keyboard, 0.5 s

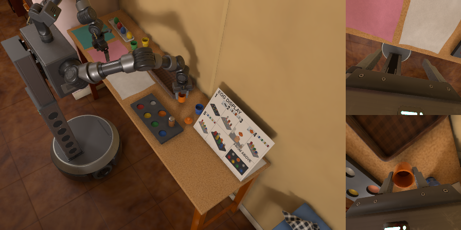R 66 1421 1146, 1 100 0, 98 -1 21, 49. L -423 1284 1366, 0 100 0, 60 0 -80, 110. Camera 1486, 1 82 58, 100 -1 0

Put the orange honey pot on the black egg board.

R> a51 r21 s40 x4
